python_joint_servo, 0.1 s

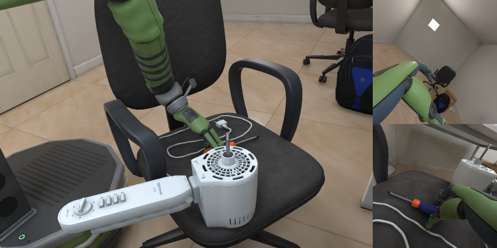R joints 101 95 32 95 10 -73 -8, 218 -625 448, 21 -15 -97, -46 -89 4, 53, tips 20 27 147, 23 95 144, 6 95 144. L joints -21 51 0 139 -4 -83 56, 533 -87 1014, 38 -88 -27, -92 -36 -12, 118, tips 15 27 141, 23 -110 144, 6 -110 144. Torso joints 524. Camera -432 -980 987, 72 47 -52, 50 -86 -10
right.servo_j([1.759, 1.655, 0.562, 1.660, 0.172, -1.279, -0.138])
right.gripper.move(0.053)
right.move_thumb(0.020, 0.027, 0.147)
right.move_index(0.023, 0.095, 0.144)
right.move_middle(0.006, 0.095, 0.144)
left.servo_j([-0.365, 0.897, 0.002, 2.426, -0.073, -1.444, 0.976])
left.gripper.move(0.118)
left.move_thumb(0.015, 0.027, 0.141)
left.move_index(0.023, -0.110, 0.144)
left.move_middle(0.006, -0.110, 0.144)
torso.move(0.524)

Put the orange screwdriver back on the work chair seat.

right.servo_j([1.765, 1.634, 0.547, 1.681, 0.178, -1.264, -0.155])
right.gripper.move(0.054)
right.move_middle(0.006, 0.096, 0.144)
